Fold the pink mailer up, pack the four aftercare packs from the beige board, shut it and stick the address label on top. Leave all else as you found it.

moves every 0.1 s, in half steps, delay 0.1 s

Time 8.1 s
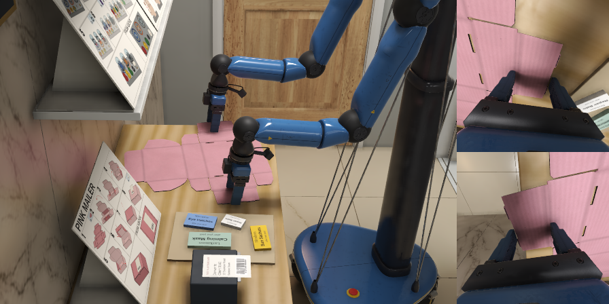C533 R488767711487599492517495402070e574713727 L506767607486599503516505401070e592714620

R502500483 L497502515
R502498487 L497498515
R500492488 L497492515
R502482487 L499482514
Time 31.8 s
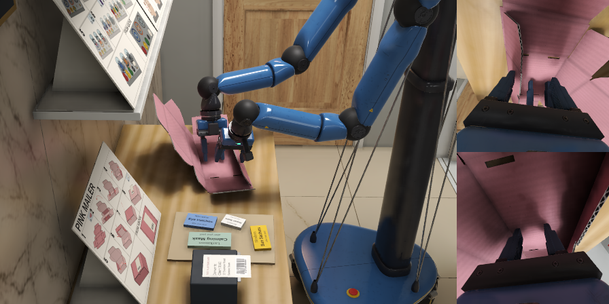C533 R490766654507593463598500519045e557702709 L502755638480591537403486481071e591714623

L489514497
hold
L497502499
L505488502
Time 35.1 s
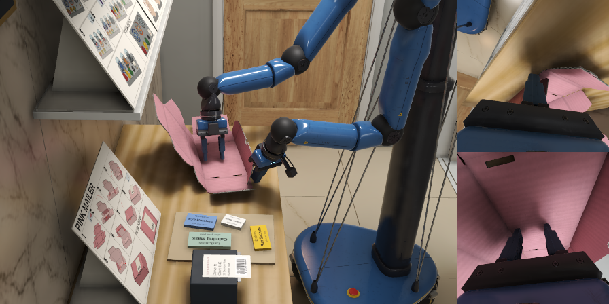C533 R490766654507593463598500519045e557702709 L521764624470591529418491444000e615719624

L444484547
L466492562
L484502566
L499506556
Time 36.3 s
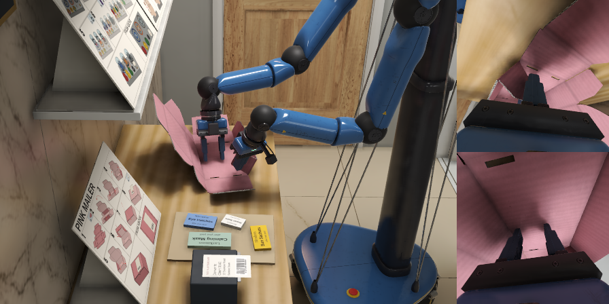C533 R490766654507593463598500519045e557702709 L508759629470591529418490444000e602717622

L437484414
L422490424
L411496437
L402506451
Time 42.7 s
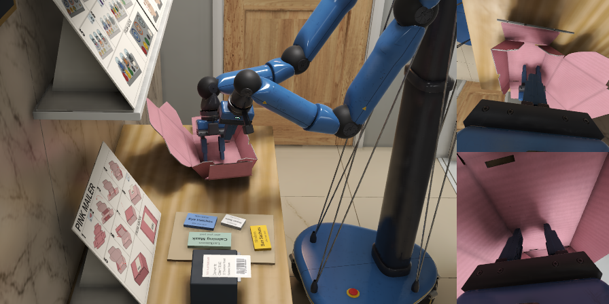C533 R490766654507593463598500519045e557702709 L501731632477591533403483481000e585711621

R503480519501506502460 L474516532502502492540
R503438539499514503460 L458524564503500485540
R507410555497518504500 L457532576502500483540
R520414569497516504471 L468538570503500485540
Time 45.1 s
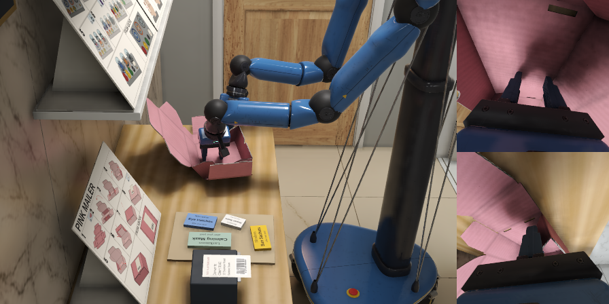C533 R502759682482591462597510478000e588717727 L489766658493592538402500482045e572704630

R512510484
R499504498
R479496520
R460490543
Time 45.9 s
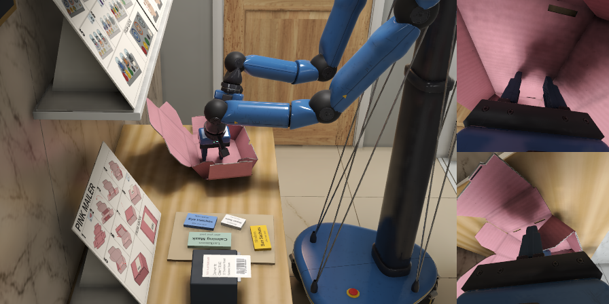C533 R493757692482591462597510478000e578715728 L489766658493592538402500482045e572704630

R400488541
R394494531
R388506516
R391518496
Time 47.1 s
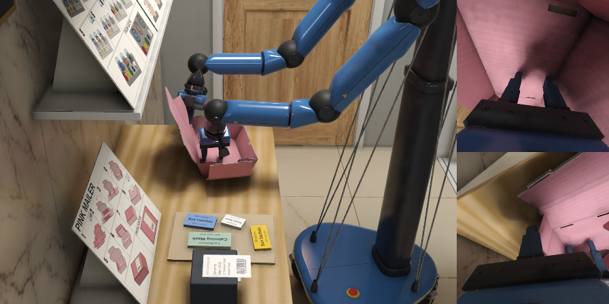C533 R468760691481590461597511477000e559706725 L489766658493593537402500482045e571703630

R555492463
R543488442
R524494432
R508504432
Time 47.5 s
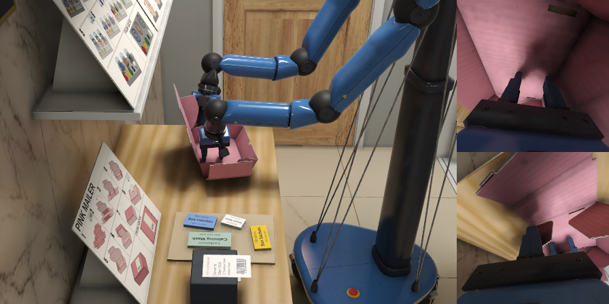C533 R479758685482590462597510477000e567710724 L489766658493592537402500482045e572704630

R495512441
R488516457
R489514476
R494506497
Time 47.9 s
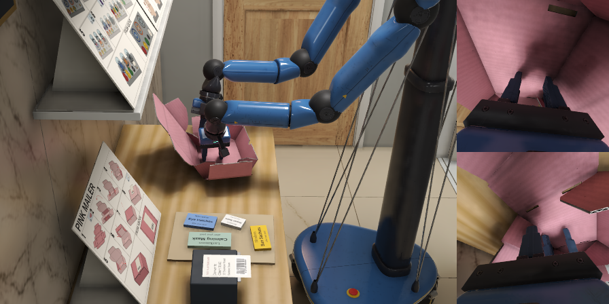C533 R479759673482591462597510478000e565709719 L489766658493592538402500482045e572704630

R500494525
R510486552502498499500
R522486573510486497500
R531488581519474494500
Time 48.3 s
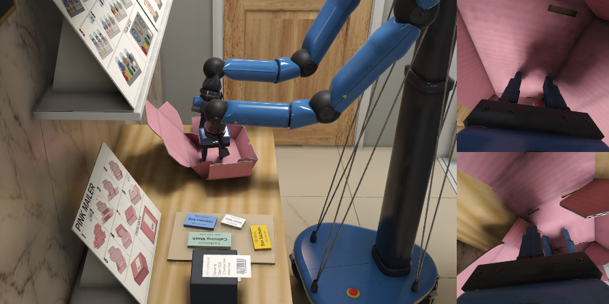C533 R481757679483591463597510480000e568710722 L489766658493592538402500482045e572704630

R529480557526466493500
R522472524526466493500
R516454491526466493500
R510446469524468494500
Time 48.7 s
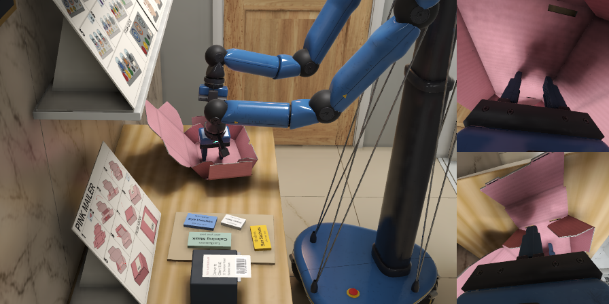C533 R487752690493597475600508502000e567710723 L489766658493592537402500482045e572704630

R502464474516480496500
R497490490
hold
hold
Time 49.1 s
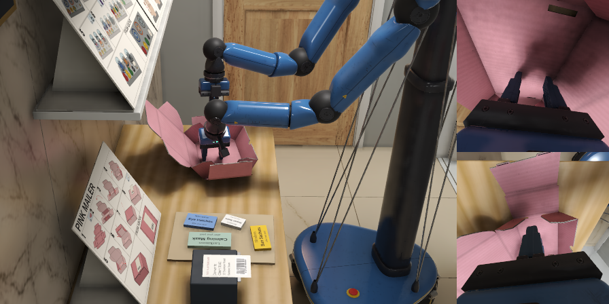C533 R489744685498599486598504518000e563707718 L489766658493592538402500482045e572704630

hold
hold
R492504498
R490506499
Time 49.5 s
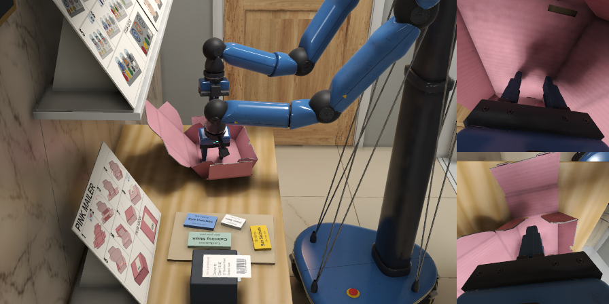C533 R489744686499599486598504518000e563707718 L489766658493592538402500482045e572704630

hold
hold
R496504500500500500540 L503484494505474502500
R496506497500498500540 L507442485512448505500
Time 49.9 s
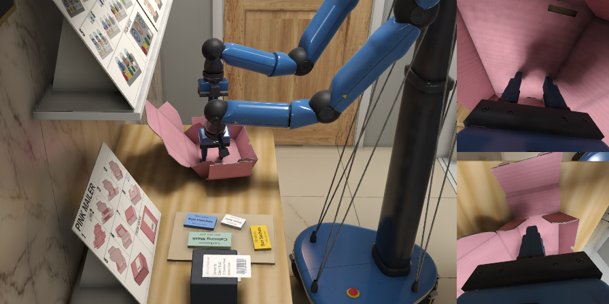C533 R489745686498599486598504518000e562707718 L489766658492592538402500479046e572704630

R498504496500498500540 L512410475515440507500
R504502498500500500540 L520404466515438507500
R504502500500500500540 L523408451515438506500
R502504499500500500540 L523416437516440505500
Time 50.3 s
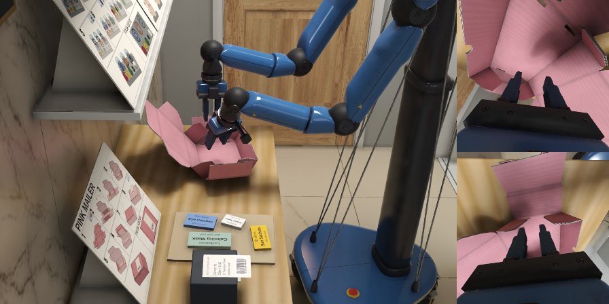C533 R488746685499599486598504519042e562707718 L492745650467586538425501433046e589713626

R499504498500500500540 L518440429516440505500
R499506498500500500537 L513462420516438505500
R499506498 L510478406515438506500
R501504497 L509488395515438507500
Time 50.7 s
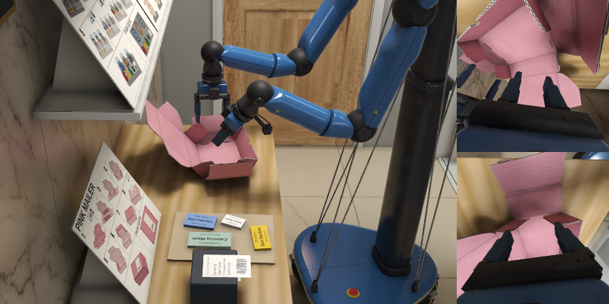C533 R488747685499599485598504519094e563707718 L496735632448581528463508407046e601717624

R501502497 L507494389515440507500
R500504500 L507496389515440506500
R500510500 L505500397512444505500
R500514500 L505514413509454504500
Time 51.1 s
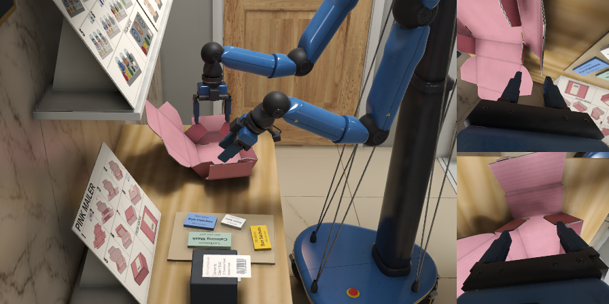C533 R488748684499599485598504519094e563707718 L497734608435576510506518402046e607718622

R500514500 L505554443506472503500
R500512500 L504588470
R503512501 L503564489
L502524499
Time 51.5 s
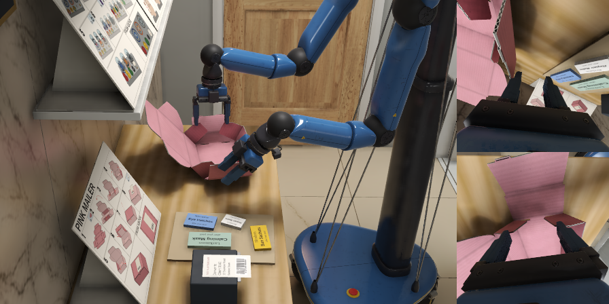C533 R488749684499599486598504519093e563707718 L498747600433574505518522404046e612719622

hold
hold
hold
hold
L500498500
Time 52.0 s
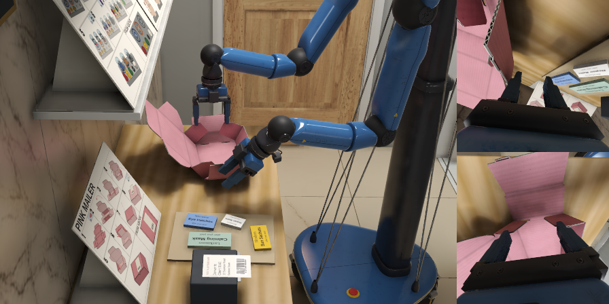C533 R488749684499599486598504519093e563707718 L498748600433574504518521404046e612719622

L501498502
hold
L500500500
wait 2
R506514499500500500460
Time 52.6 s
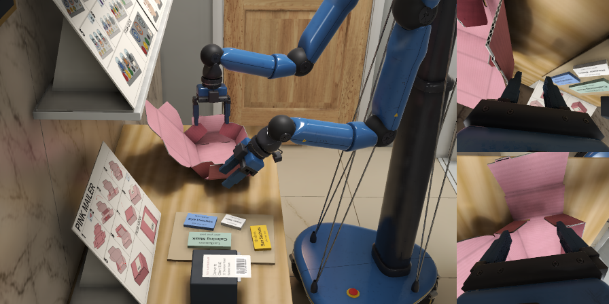C533 R488749684499599486598504519093e563707718 L499747600433574504517521404046e612719622

R508518498500500500460
R509522500500500500460
R512528500 L497500504
R512532500499500498460 L495504523502500499500
R509532500501500497460 L491504546504500498500
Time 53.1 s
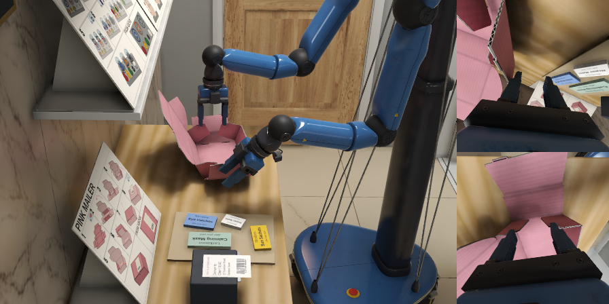C533 R489751685498599486598505519061e564708718 L499747601433574504518521404046e612719622

R507528501501500497473 L489496559504500500500
R505522502 L486484562507500501500
R504514500 L487482564510500501500
L487488564510500501500
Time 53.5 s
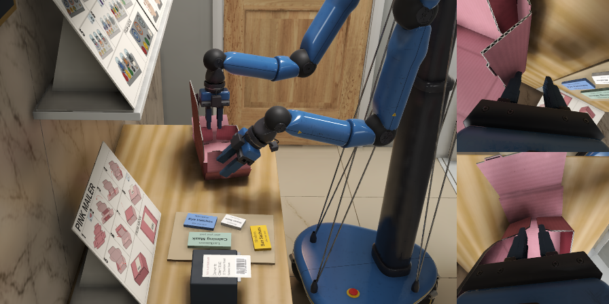C533 R490753685498599486598504519025e565708718 L496745614433574508518526405046e612719624

L487498560507500501500
L489504554505500502500
L490510544
L493518533
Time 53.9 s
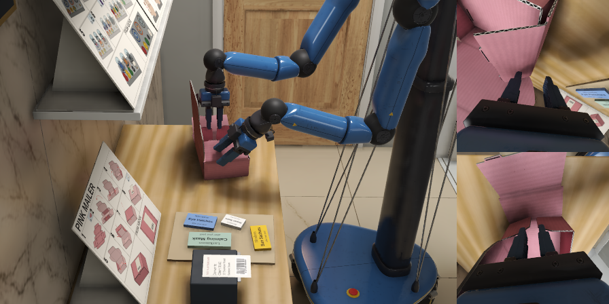C533 R490753685498599486598504519025e565708718 L494745626432573511518531407046e611719625

L495522521
L497524511
L495526512492502498500
L495530516484502495500
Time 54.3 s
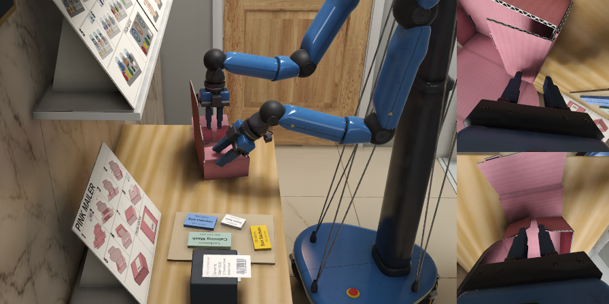C533 R490753685498599486598504519025e565708718 L493750631432573510517529406046e611719626

L496530518477500495500
L497530515471500493500
L497530511468500492500
L497528504471500493500
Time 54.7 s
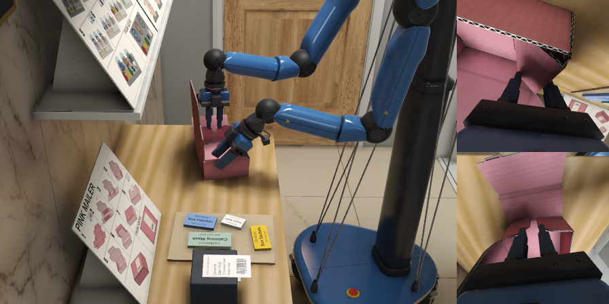C533 R490753685498599486598504519025e565708718 L492755634435576497518511402046e610718627

L499518494482500496500
L501510486495500498497
L499504487
hold
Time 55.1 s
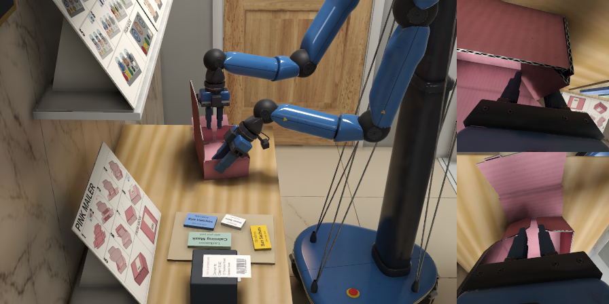C533 R490753685498599486598504519025e565708718 L493758633437577489518500402046e608718628

hold
hold
hold
hold
L501500493498500501467
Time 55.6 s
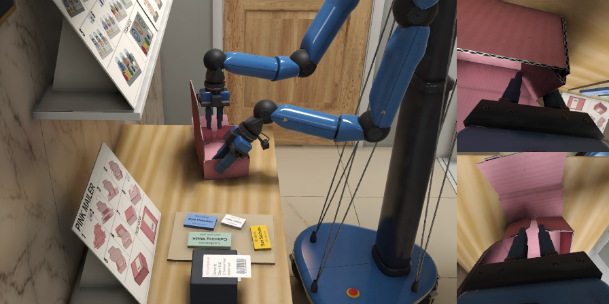C533 R490753685498599486598504519025e565708718 L493758632437577489518500402044e608718628

L500502488
L500504488
L500506491
R503514501
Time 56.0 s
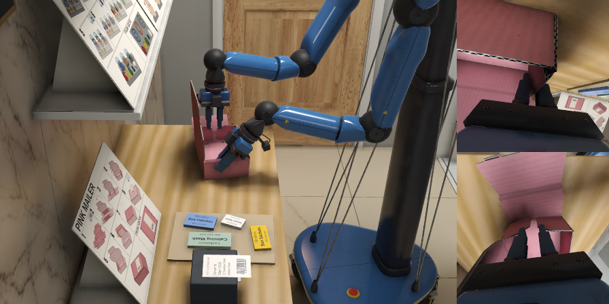C533 R490753684498599486598504519026e565708718 L493758631436576490517501402016e609718627

L499508494
L499514494497498499494
L500520496
L498530496
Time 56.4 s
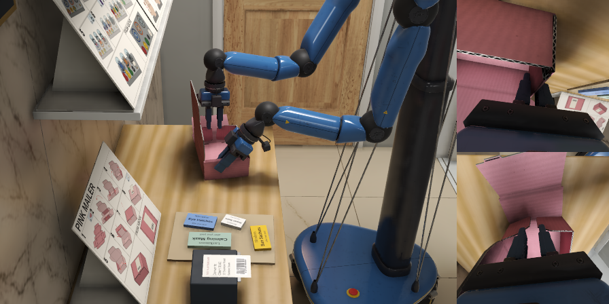C533 R490753685498599486598505519026e565708718 L493758630436576490517501402015e610718627

L498540496496498497504
L499548498
L501554497
L501554497
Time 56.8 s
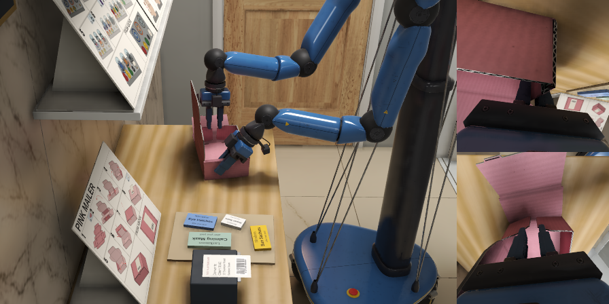C533 R490753685498599486598505519026e565708718 L493762630436576488518500402014e609718627

L500548500
R500508500 L500548500
R500500500
R497484506 L499534498
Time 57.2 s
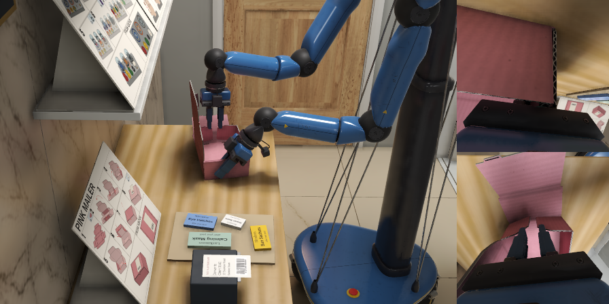C533 R490753685498599486598504519026e565708718 L493764630437577488518500402014e608718627

R495470512 L499528498
R493476508
hold
hold
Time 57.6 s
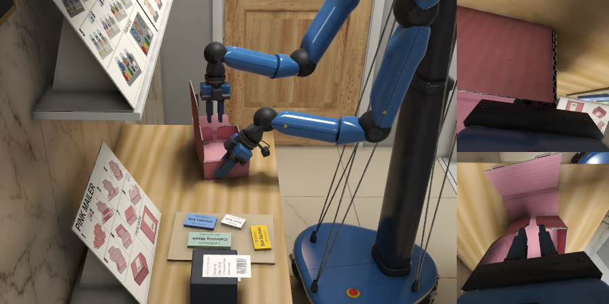C533 R490748687499599486598504519026e565708719 L493764630438577488518500402014e609718627

hold
R491492516489524501518
R488480532480548504500
R487480539475558505500
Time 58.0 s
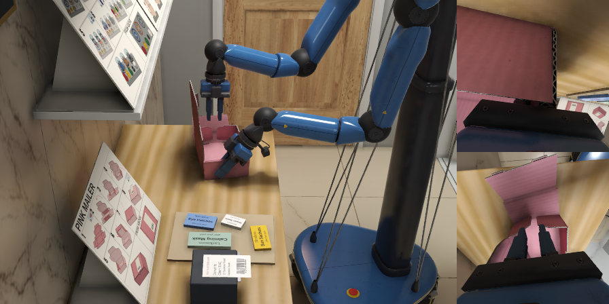C533 R489746690494598479600506500026e567710722 L493764630438577488518500402014e609718628

R484488538475558505500
R480496538475556505500
R478500539475556505500
R476504543477558504500
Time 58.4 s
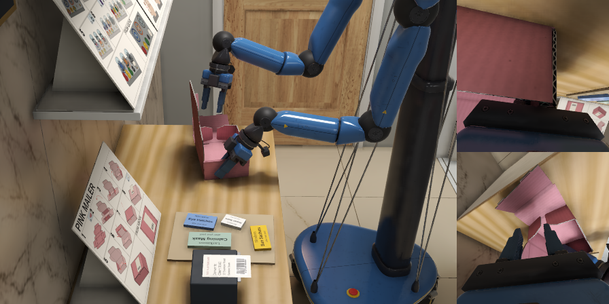C533 R486743699478592466590506457044e574714728 L493764630438577488518500402014e608718628

R475506546477558504500
R475510546475556505500
R474512544475556505500
R472512545477556504500
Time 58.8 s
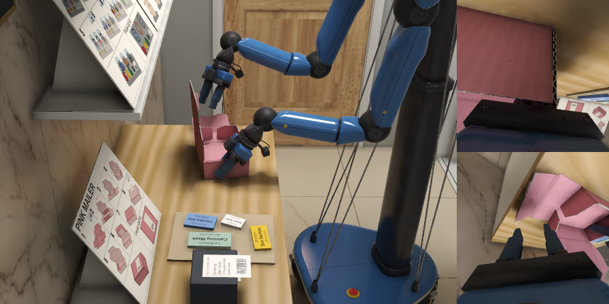C533 R482745709460584463563496422044e582716732 L493764630438577488518500402014e608718627

R473514547478556505500
R477520545478558505500
R479526541478554505500
R483552536486536503500
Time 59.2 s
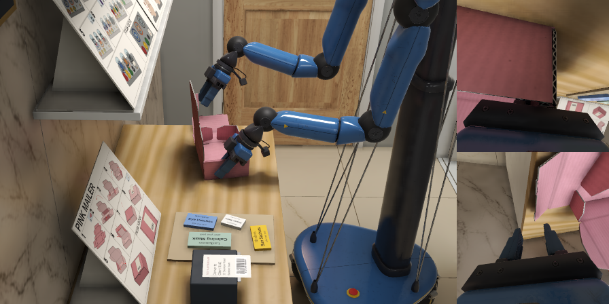C533 R477748720442576470525482405044e589718733 L493764630438577488518500402014e608718627

R489574529494518501500
R491568516
R496550502
R499526487
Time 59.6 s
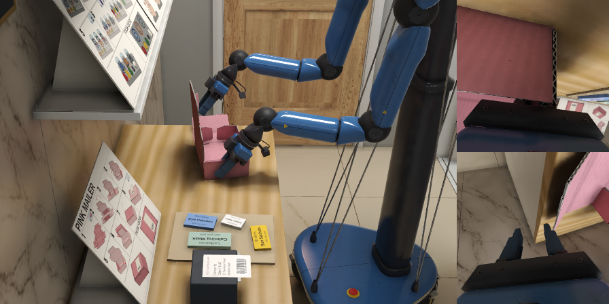C533 R476761724439575473518479404044e591718733 L493764630438577488518500402014e609718627

R502508474
R505502459
R505502447499500498500
R508502443496498497500
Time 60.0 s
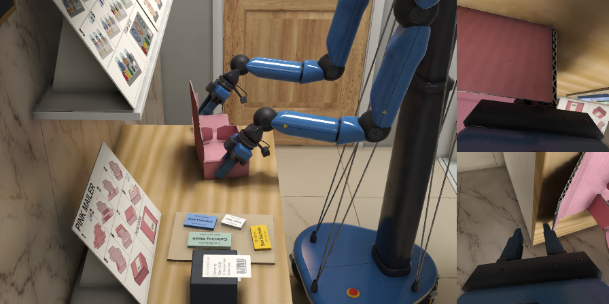C533 R477761718438574473517480404043e592718733 L493764630438578488518500402014e608718628

R508504448
R506494460500498496500
R497464470
R500454470
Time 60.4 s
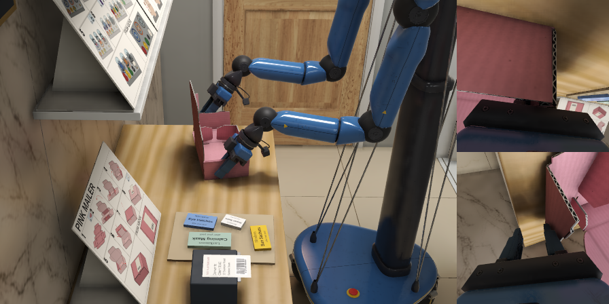C533 R479756708440574471518477404044e593719731 L493764630438578488518500402014e609718627

R502452467
R502454458497500499500
R503462448492500498500
R505474443490500499500
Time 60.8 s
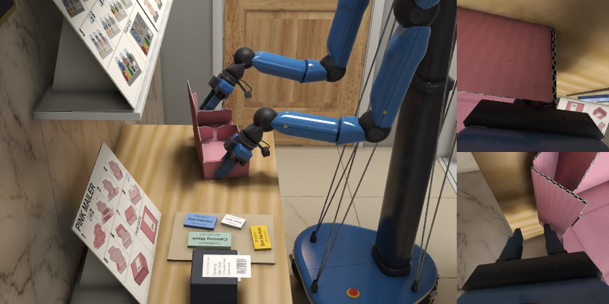C533 R480747701440574470517476404044e593718730 L493764630438578489518500402014e609718627

R507486434490498499500
R507498434492498498500
R508508439494498497500
R504514450
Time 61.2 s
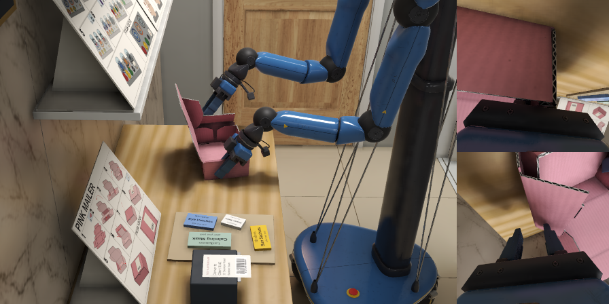C533 R483744689441573466517470406044e592718729 L493764630438578488518500402014e608718627

R502520462
R499526478500500500500
R499528485
R499530487507500501500
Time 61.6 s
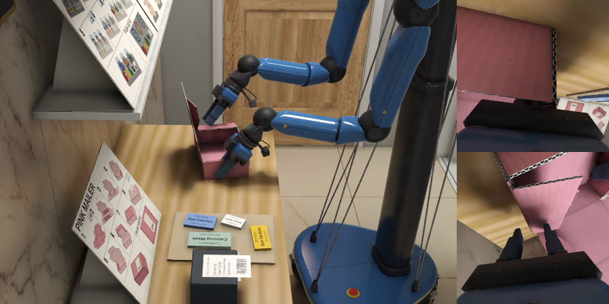C533 R484748682441573465517469406044e592718728 L493764630438578488518500402014e608718628

R499532482517500502500
R499532482524500503500
R498530483530500504500
R498532488531500503500
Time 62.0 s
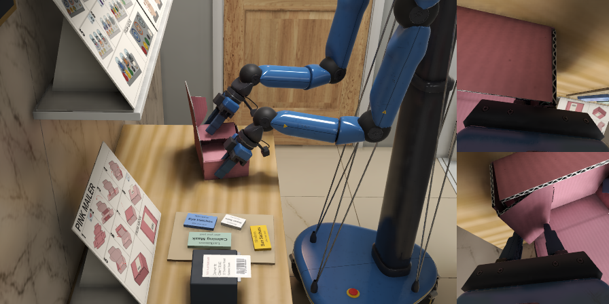C533 R484753678439575475518483403045e592718726 L493764630438578488518500402014e608718627

R497530495530500504497
R496522505518500504500
R495516512
R492508511501500497509
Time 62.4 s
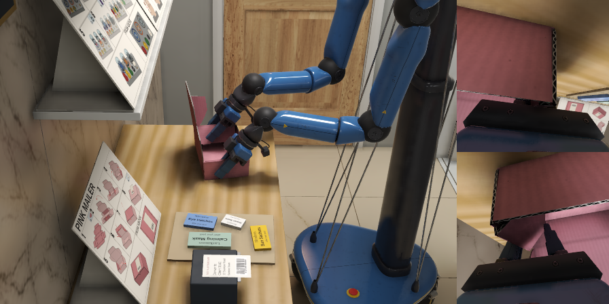C533 R485758679436576488518500402042e591718724 L493764630438578488518500402014e608718628

R494504506
hold
hold
hold
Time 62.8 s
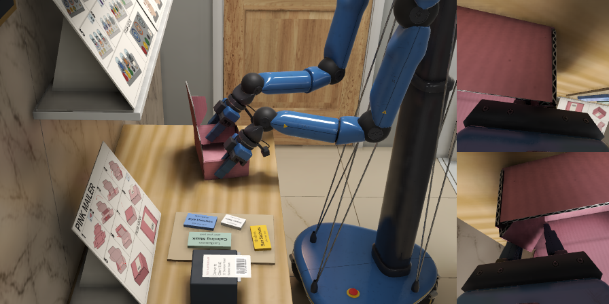C533 R484758679437577488518500402044e591718724 L493764630438578488518500402014e608718627

hold
R493504504500500500467
R493504508
R492504511
R491506509
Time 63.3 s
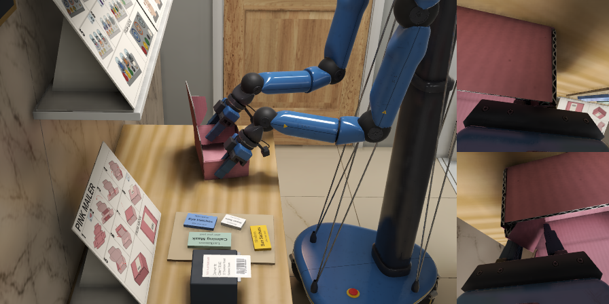C533 R484759681437576488518499402036e591718725 L493764630438578488518500402014e608718628

hold
R492506507
R495512503
R494518501
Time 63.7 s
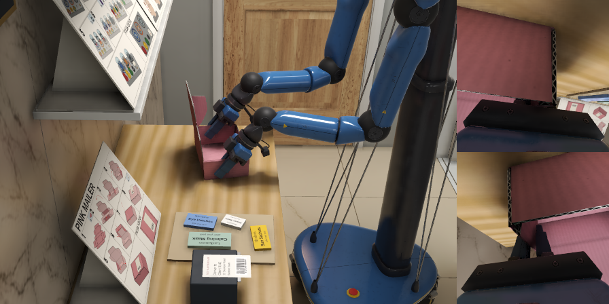C533 R484759682437576486519498402016e591718725 L493764630438578488518500402014e608718628

R494528501504502500493
R496538500
R496546500
R497550499
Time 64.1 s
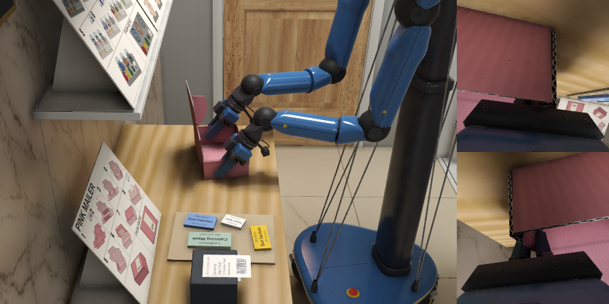C533 R483761682436576487518499402015e591718725 L493764630438578488518500402014e608718628

R497552499
R498550496
R496550497
hold
